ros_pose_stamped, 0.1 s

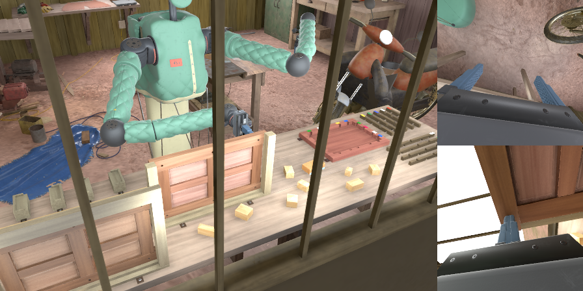R 860 -45 270, 100 -9 0, 0 0 -100, 0. L 246 768 282, 0 0 -100, 0 100 0, 110. Base. Camera 1906 -812 1038, -73 43 -54, 51 86 0
right_pose: {position: {x: 0.8600, y: -0.0448, z: 0.2697}, orientation: {x: -0.479, y: 0.521, z: -0.522, w: 0.476}}
right_gripper: {position: 0.0000}
left_pose: {position: {x: 0.2460, y: 0.7677, z: 0.2823}, orientation: {x: 0.000, y: -1.000, z: 0.001, w: 0.001}}
left_gripper: {position: 0.1100}
base: {forward: 0.0000, left: 0.0000, turn_left: 0.000}

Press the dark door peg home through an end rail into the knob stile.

right_pose: {position: {x: 0.8654, y: -0.0444, z: 0.2691}, orientation: {x: -0.481, y: 0.520, z: -0.521, w: 0.477}}
right_gripper: {position: 0.0004}
left_pose: {position: {x: 0.2480, y: 0.7680, z: 0.2816}, orientation: {x: 0.000, y: -1.000, z: 0.001, w: 0.001}}
base: {forward: 0.0003, left: 0.0000, turn_left: 0.000}
